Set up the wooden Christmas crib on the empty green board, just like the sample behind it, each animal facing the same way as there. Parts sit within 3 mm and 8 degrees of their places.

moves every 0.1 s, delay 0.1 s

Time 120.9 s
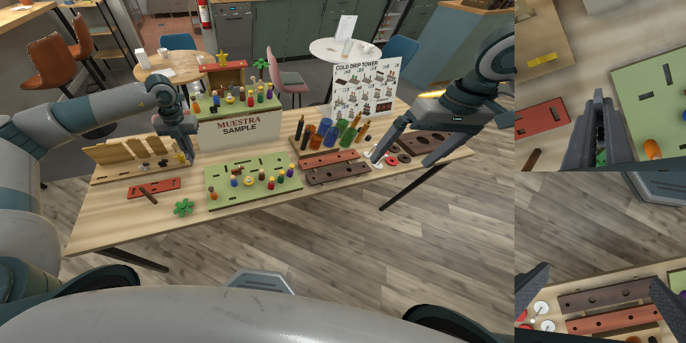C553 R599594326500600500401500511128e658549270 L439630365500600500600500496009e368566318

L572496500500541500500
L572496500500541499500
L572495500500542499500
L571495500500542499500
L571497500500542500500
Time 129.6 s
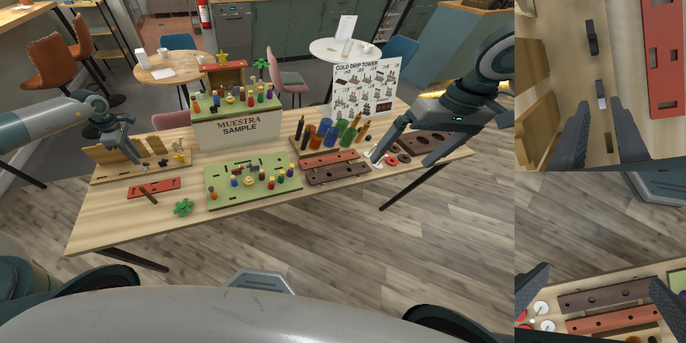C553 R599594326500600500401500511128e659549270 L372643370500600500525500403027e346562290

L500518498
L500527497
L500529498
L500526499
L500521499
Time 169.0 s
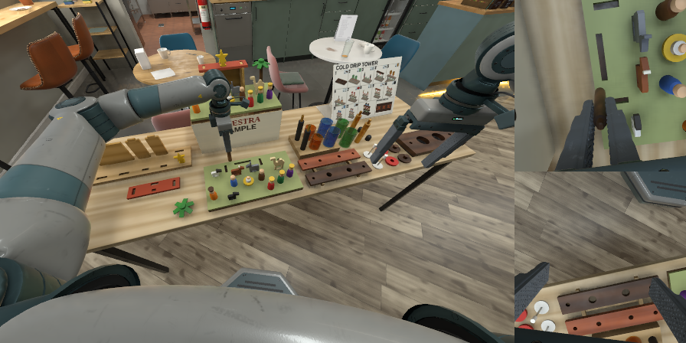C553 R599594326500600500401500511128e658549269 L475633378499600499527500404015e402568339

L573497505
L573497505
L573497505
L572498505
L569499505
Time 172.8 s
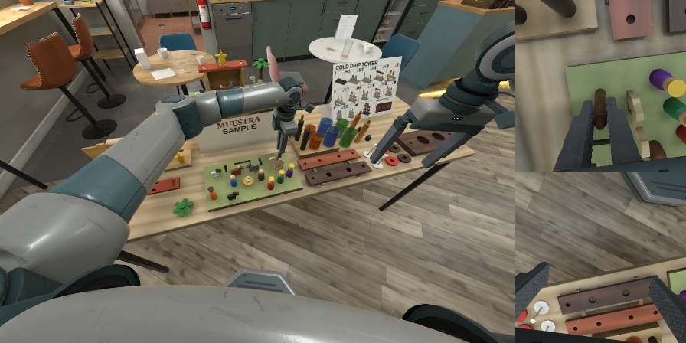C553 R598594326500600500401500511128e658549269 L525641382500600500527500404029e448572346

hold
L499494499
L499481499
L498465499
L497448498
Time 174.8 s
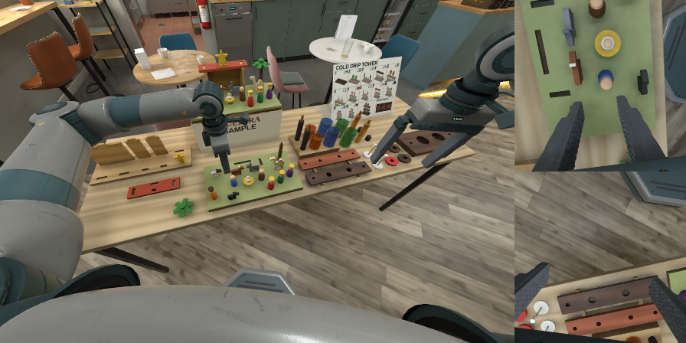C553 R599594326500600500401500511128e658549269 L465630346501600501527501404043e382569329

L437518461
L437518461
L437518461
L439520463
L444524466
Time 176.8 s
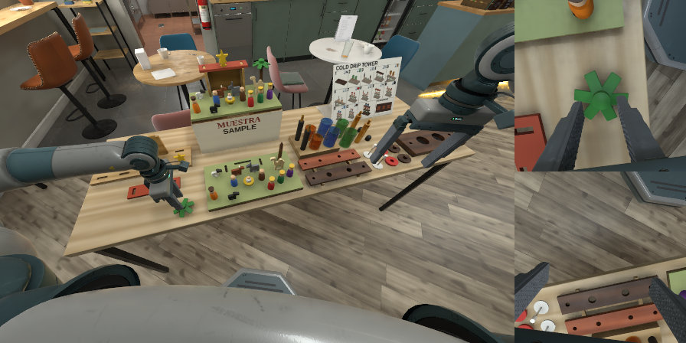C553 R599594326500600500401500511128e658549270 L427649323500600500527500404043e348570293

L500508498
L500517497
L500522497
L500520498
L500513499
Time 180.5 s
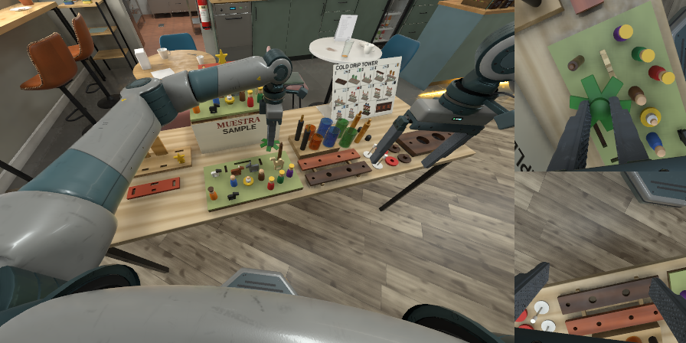C553 R599595326500600500401500511128e658549269 L517619377500600498499498400025e440560347

L523506515
L511505508502501500500
hold
hold
hold
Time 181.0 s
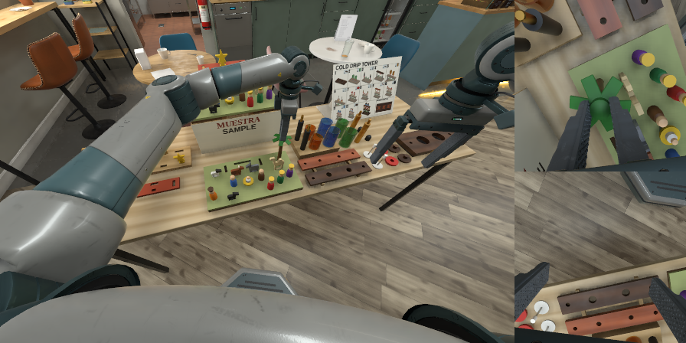C553 R598594326500600500401500511128e658549269 L525620382500600500497500400025e448560347

hold
hold
hold
L497499499
hold
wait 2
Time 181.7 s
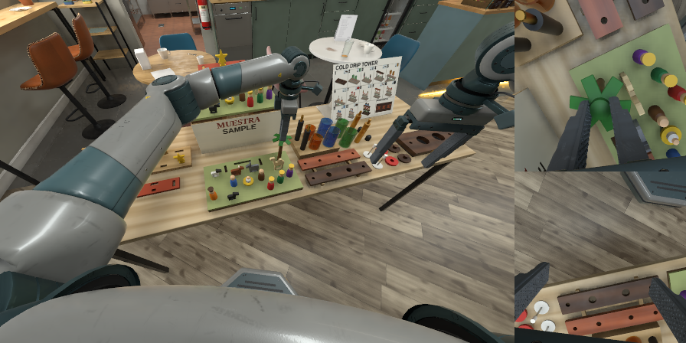C553 R598594326500600500401500511128e658549269 L525621382500600500497500400025e448560347

hold
L499500499
L499503499
L499505499
L499506499
L499506499
L499506499
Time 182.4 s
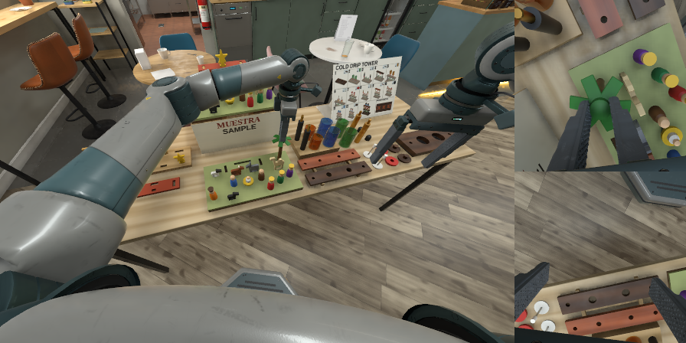C553 R598594326500600500401500511128e658549269 L525622382500600500497500400025e448561347

L499506499
L499505499
L499505499
L499505499
L499505499
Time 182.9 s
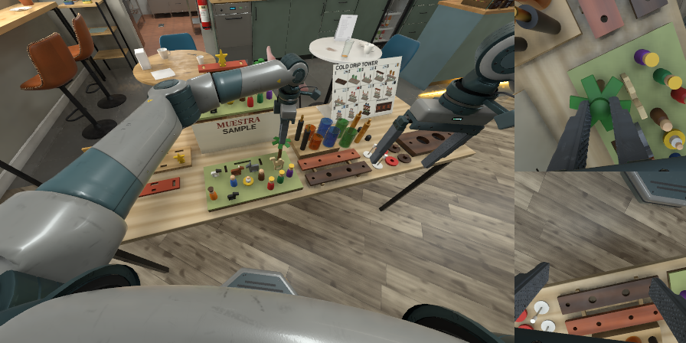C553 R598594326500600500401500511128e658549269 L525625382499600500497500400025e448563347

hold
hold
L499500499
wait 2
L499500499500500499515
L499500499500500499512
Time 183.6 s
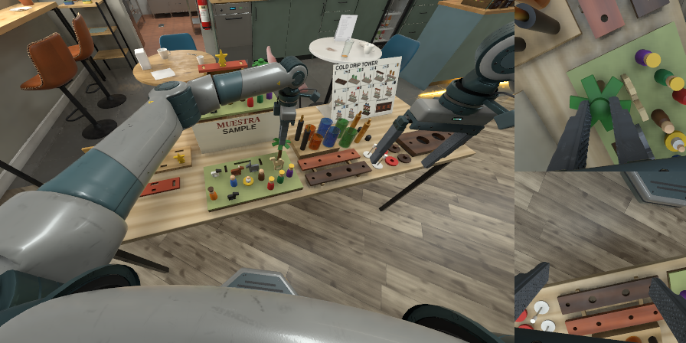C553 R598594326500600500401500511128e658549269 L525626382500600500497500400027e448564347

hold
hold
L497495499
L492486499500499500500
L482477499
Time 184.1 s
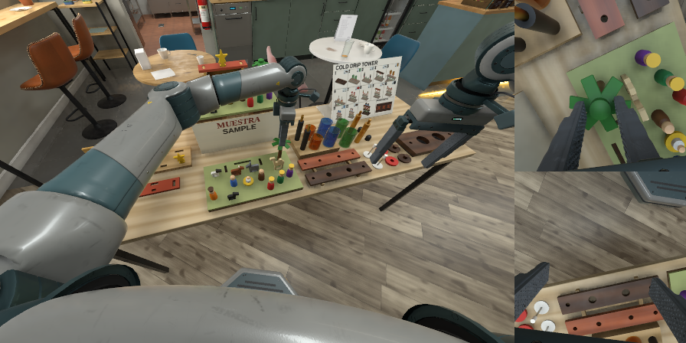C553 R598595326500600500401500511128e658549269 L524626382500600500497500400037e446563347

L463477499500498500500
L446481498500498500490
L433489498500497500500
L429495498500497500500
L428498498499497500500
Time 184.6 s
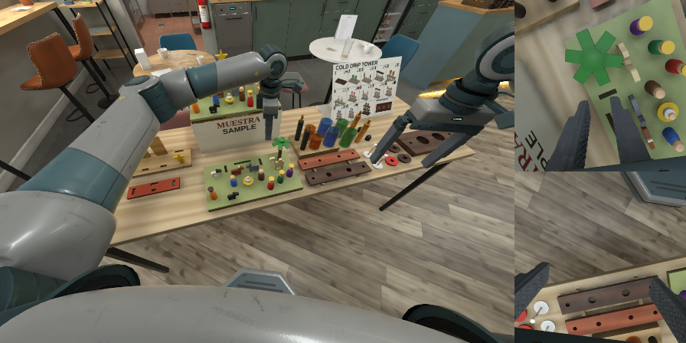C553 R598594326500600500401500511128e658549269 L505619382501600501500501400027e427560346

L428500498499497500500
L428500498499497500500
L427500498500497501500
L427500498500497501500
L427500498500497501500
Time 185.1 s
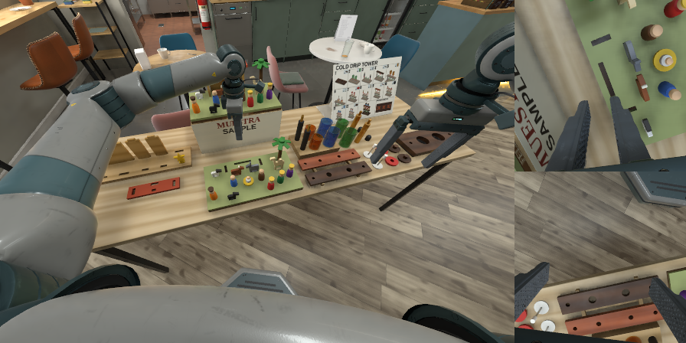C553 R599594326500600500401500511128e658549269 L476619382500600501504501400027e401561340

L427500498499496500500
L428500498
L428500498499497500500
L428500498500497500500
L428500499500496500500
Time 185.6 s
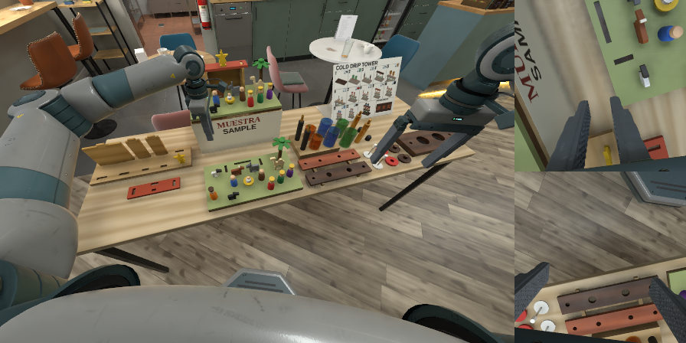C553 R599594326500600500401500511128e658549269 L447620381501600500509500400027e380561329

L427500499
L428500499500497501500e463495469
L428500498500497501500e466494470
L428499498500496501500
L428499498
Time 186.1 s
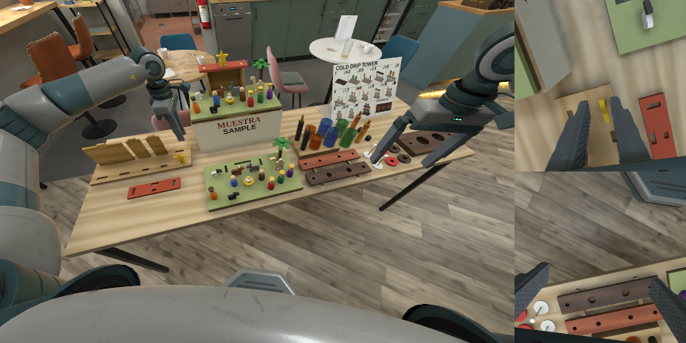C553 R599594326500600500401500511128e658549269 L418620381500600500513500401027e364559315

L428499498500497500500
L428500498500497500500
L428500498500496500500
L429500498
L429500498500497501500
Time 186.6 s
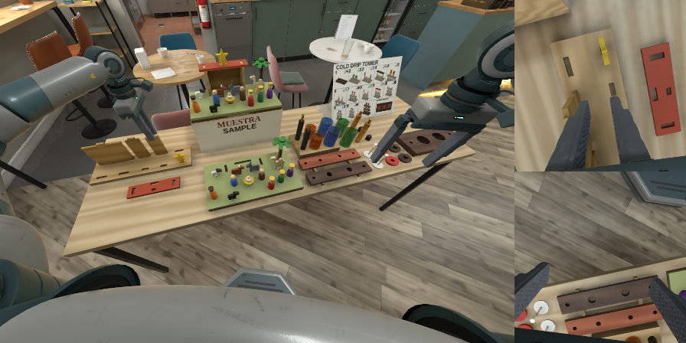C553 R599594326500600500401500511128e658548270 L389619381501600500518499402027e354558303

L428500498501497501500
L428500498501496501500e489495484
L428500498
L429499498500497501500
L430500498500497501500
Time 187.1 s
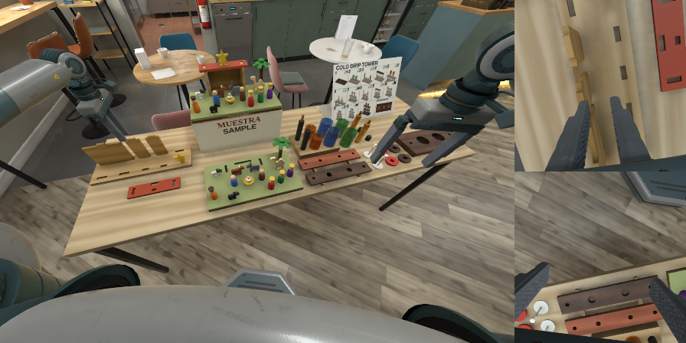C553 R599594326500600500401500511128e659549270 L360621381501600500522500402027e349557296

L433502498500497501500
L440504498500497501500
L452507498
L467508499501498501500
L482506499
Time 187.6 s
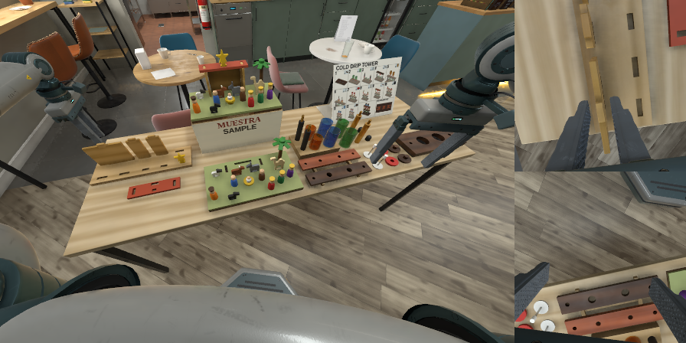C553 R599594326500600500401500511128e659549270 L337623381501600500525499403027e349558296

hold
L498499499
hold
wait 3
L502498499
L503498499
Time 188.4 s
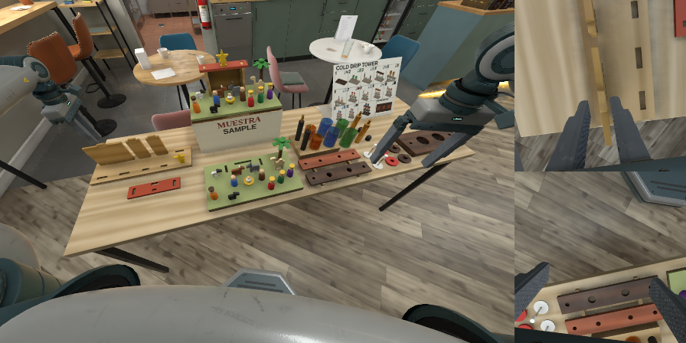C553 R599594326500600500401500511128e659549270 L335624381500600500526500403027e349558296

hold
hold
hold
L500500499
L500511498
L500523497499501500500
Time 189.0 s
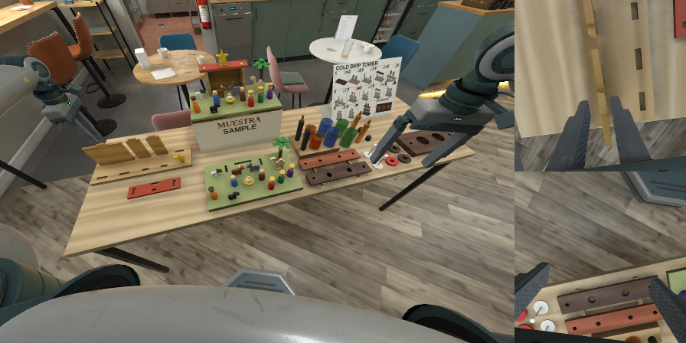C553 R599594326500600500401500511128e659549270 L335624381500600500526500403027e349558296

L500535496
L500540497
L501537498
L501529499
L501517499
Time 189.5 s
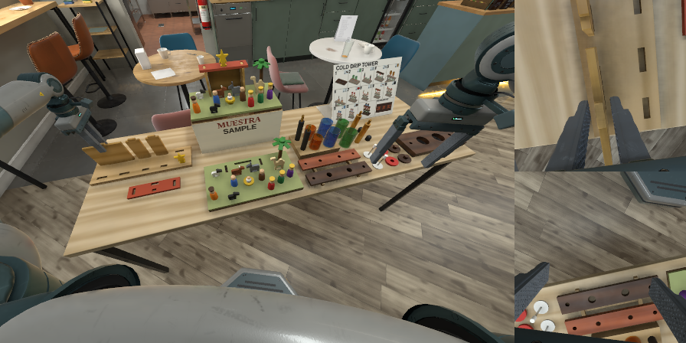C553 R599594326500600500401500511128e659549270 L335638380501600499525499403027e350563297

hold
hold
hold
hold
L500499499500500501473
hold
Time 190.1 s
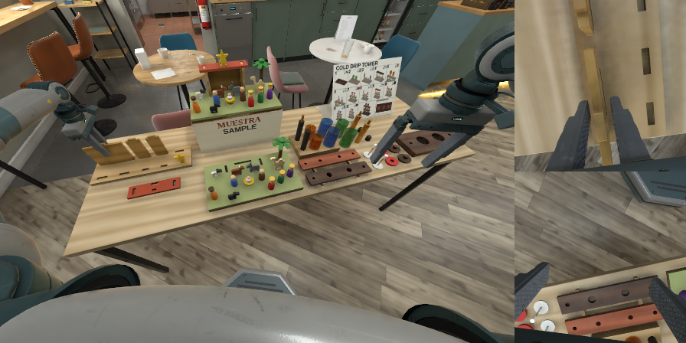C553 R599594326500600500401500511128e659549270 L335641380501600499525499403027e350564297

hold
hold
L501491498
L501478498
L501461499
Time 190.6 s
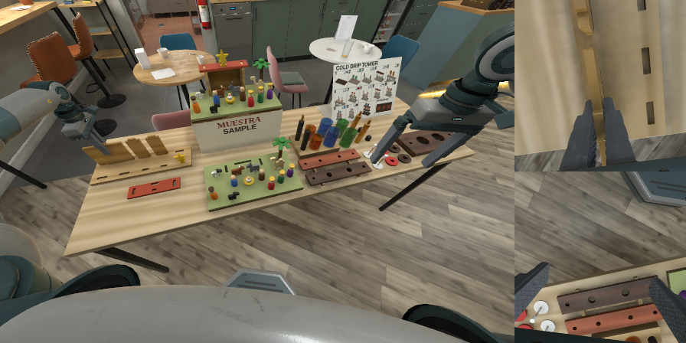C553 R599594326500600500401500511128e659549269 L335639380500600499525499403010e350563296

L501445499
L502434499
L503429499
L513433499e501475504
L529443498500500500500
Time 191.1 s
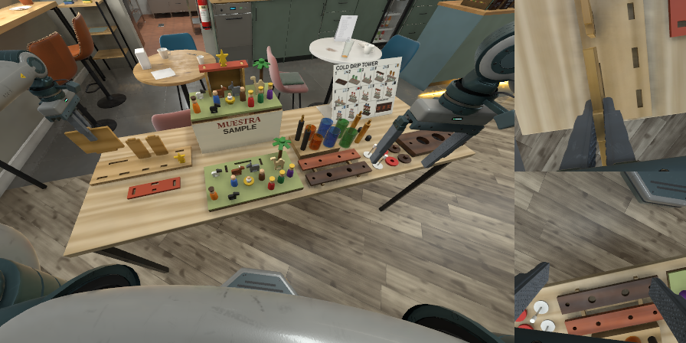C553 R599594326500600500401500511128e659549270 L336615380500600500525500403010e349555296

L546460498
L560479498
L567495498
L571505498
L572510498
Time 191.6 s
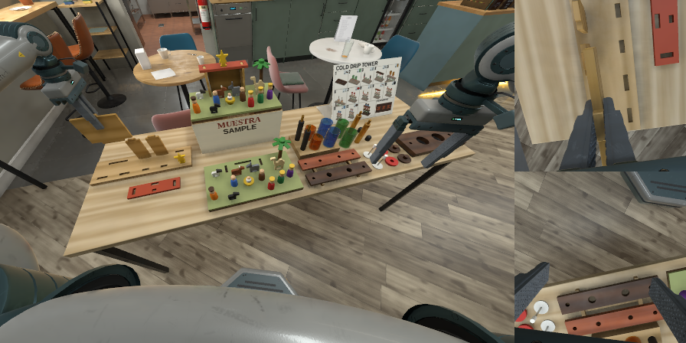C553 R599594326500600500401500511128e659549270 L358607380499600500525500403010e349553296

L572512497
L572513498
L572513498
L572513498
L572513497e518507524
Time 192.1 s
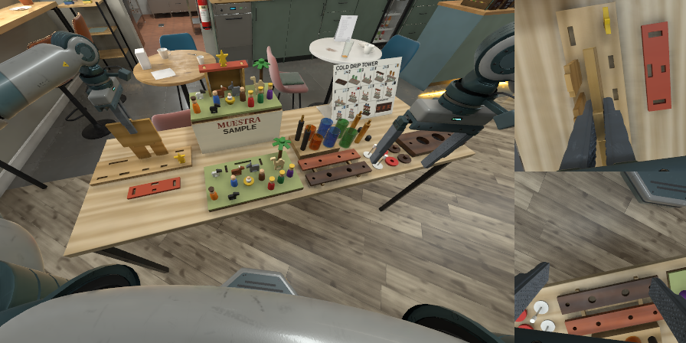C553 R599594326500600500401500511128e659549270 L387612380499600500525500403010e353556302

L571513497e521506527
L571513497500499499500e523506528
L571512498
L571512498
L571512498
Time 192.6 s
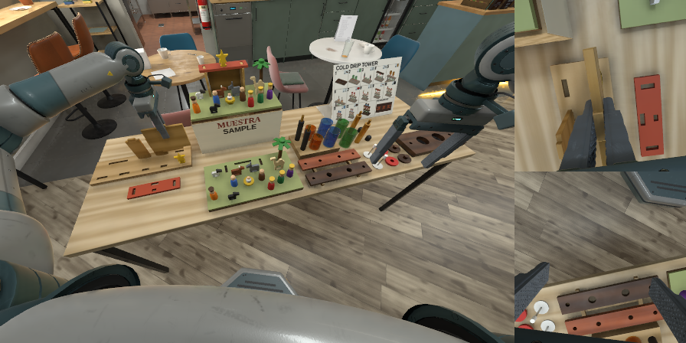C553 R599594326500600500401500511128e658549269 L416618379499600500526500404010e362559313

L571512498
L571512498
L570512498
L570513498
L570512498
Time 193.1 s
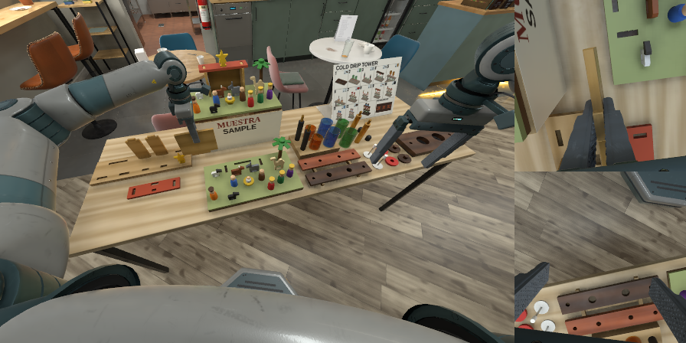C553 R599594326500600500401500511128e658549269 L444623379499600500526500404010e377563327

L570512498e549508530
L570512498e551508528
L568513498e552507526
L564515498
L554516498
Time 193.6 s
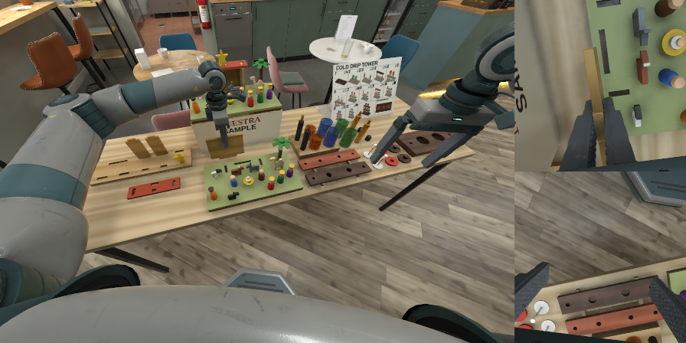C553 R599595326500600500401500511128e658549269 L472629378499600499526500404010e398566338

L539517498501500499500
L524514498
hold
L503503499
hold
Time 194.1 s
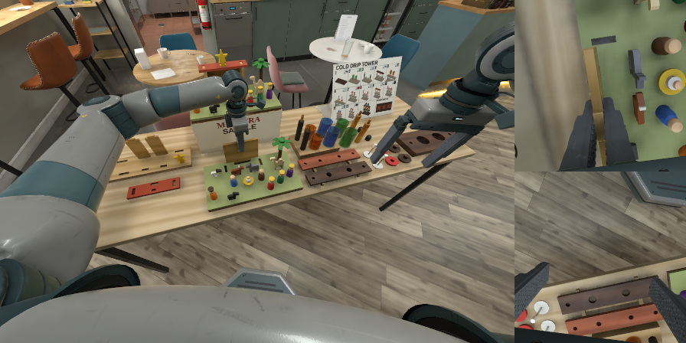C553 R599594326500600500401500511128e658549269 L483634378500600500526500404010e406569340

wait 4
L498499499
hold
hold
L498500499
L498503499
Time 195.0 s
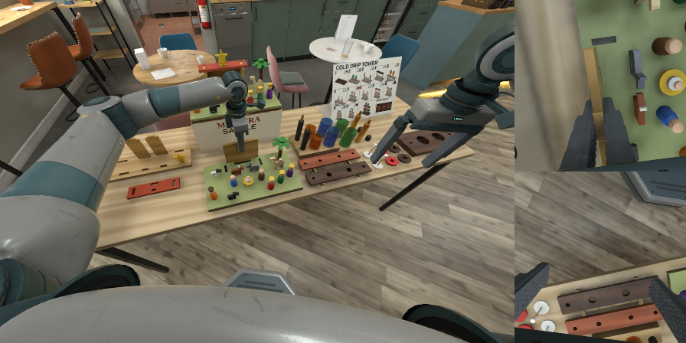C553 R599594326500600500401500511128e658549269 L482634378500600500526500404010e406569340

L498505499
L499506499
L499505499
L499505499
L499504499
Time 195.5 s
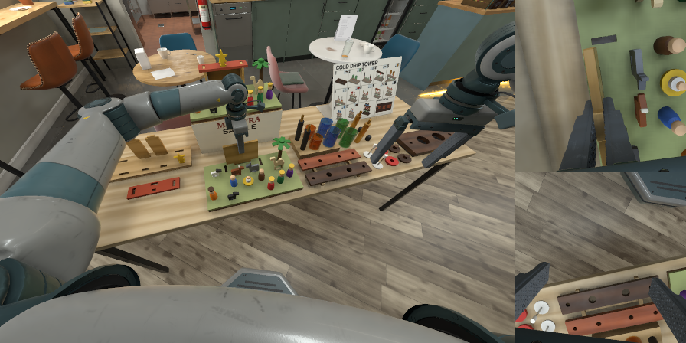C553 R599594326500600500401500511128e658549269 L482637378500600500526500404010e406571340

L499504499
L499503499
L499503499
L499503499
L499503499
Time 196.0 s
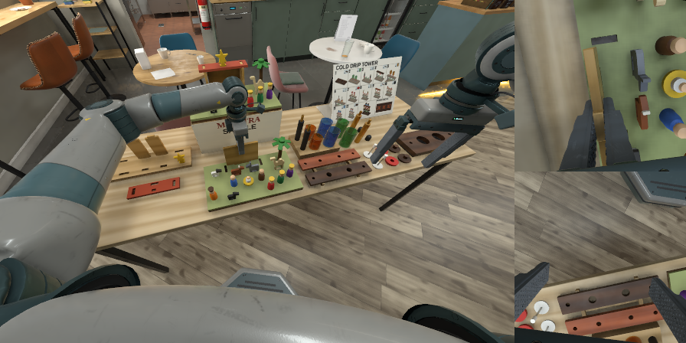C553 R599594326500600500401500511128e658549269 L482639378500600500526500404010e406572340

L499503499
L499502499
hold
hold
L499501499500501500515
L499501499500501500511
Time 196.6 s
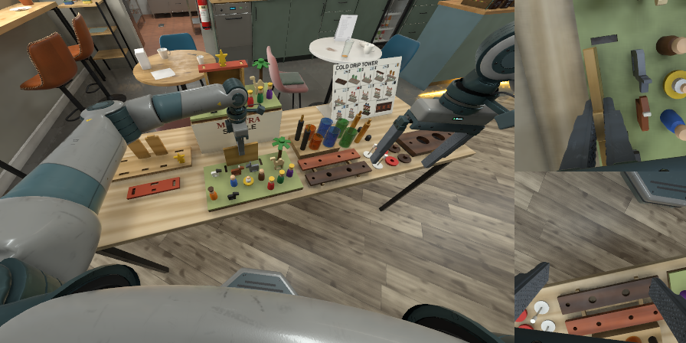C553 R599594326500600500401500511128e658549269 L482640378500600500526500403010e406572340

hold
hold
L499491499
L499478499
L498461500
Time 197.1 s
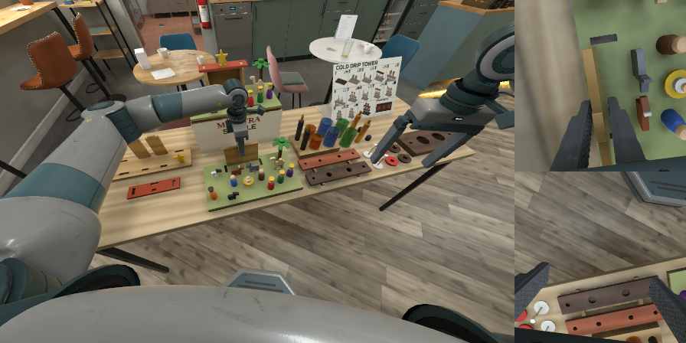C553 R599594326500600500401500511128e658549269 L482639378500600500525500403021e406571340

L497446499
L488439500
L472443501
L454456503
L440473505
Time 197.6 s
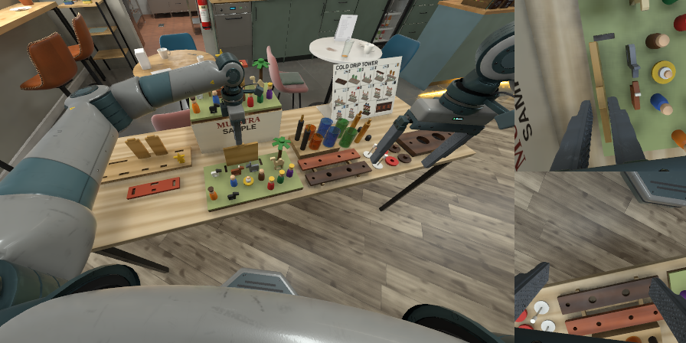C553 R599594326500600500401500511128e658549269 L477619379500600501525501403021e400560340

L432487505500500500506
L428497505
L427502505
L427504505
L428504505
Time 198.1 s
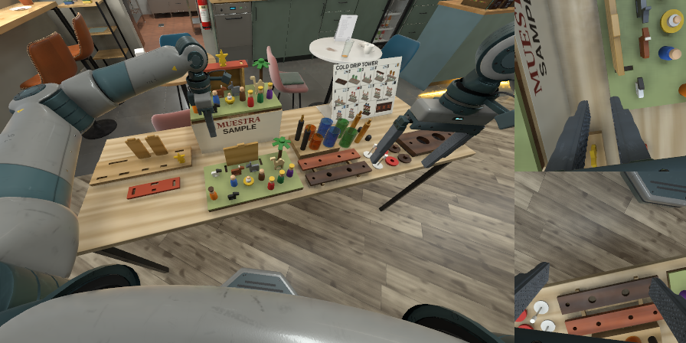C553 R599594326500600500401500511128e658549269 L450615381500600501525501403027e380559329

L428504506
L427505506
L427505505
L427505505
L428504505
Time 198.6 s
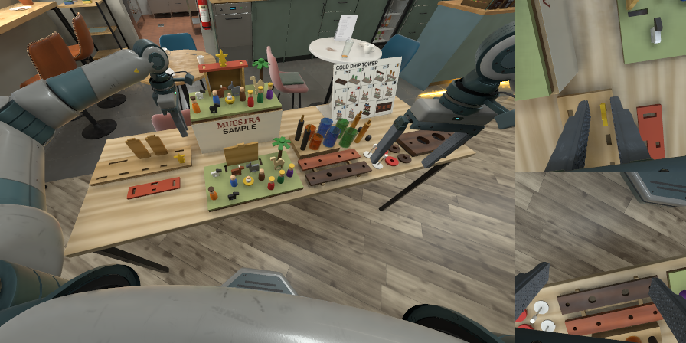C553 R599594326500600500401500511128e658549269 L421617384501600500525500403027e366559317

L428504506e478497477
L428504506e480496478
L428504505e483495481
L427504505
L430505505
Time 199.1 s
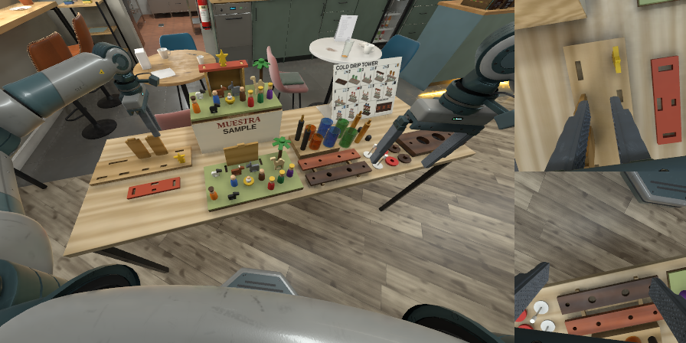C553 R599594326500600500401500511128e658549269 L392619387501600500525500403027e357558308

L433507505
L443509504
L456510503
L472509501
L485506500
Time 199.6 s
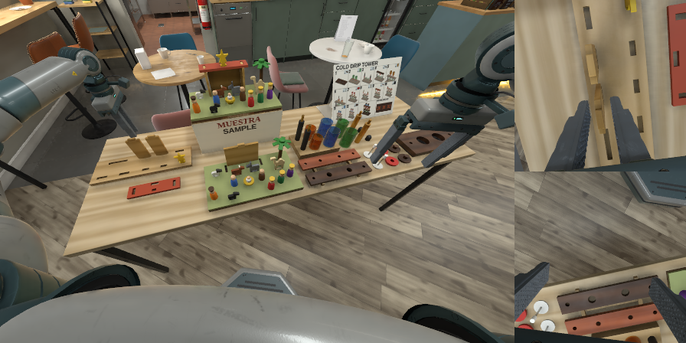C553 R599594326500600500401500511128e659549269 L368623389501600500525500403027e355559304

hold
hold
hold
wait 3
L502498499
hold
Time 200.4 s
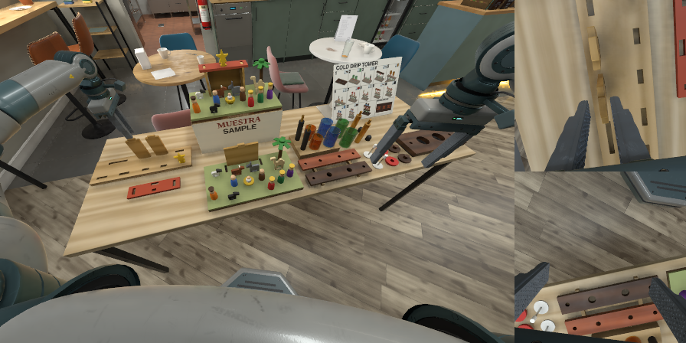C553 R599594326500600500401500511128e659549269 L366624389500600500525500403027e354559304

hold
L501499499
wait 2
L500511498
L500523497499500500500
L499536496
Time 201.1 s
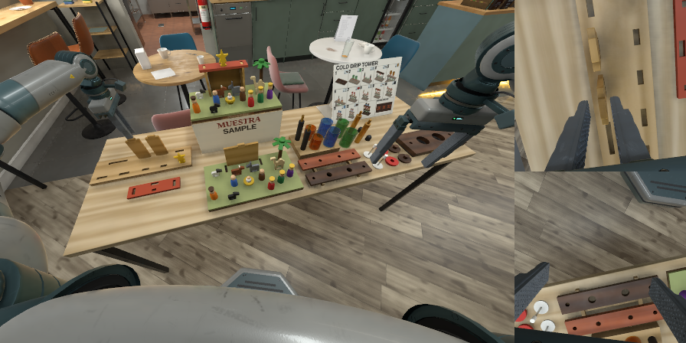C553 R599594326500600500401500511128e658549270 L366625389500600500525500403027e354560304

L500540497
L500537498
L501528499
L501517499
hold
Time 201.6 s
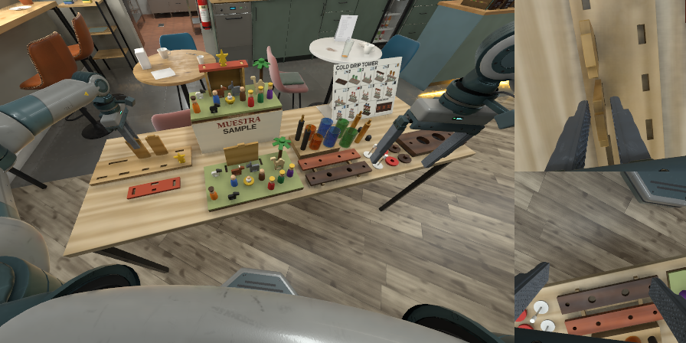C553 R599594326500600500401500511128e659549269 L366640388500600499525499403027e355565304

hold
hold
hold
L500499499500500500473
hold
hold
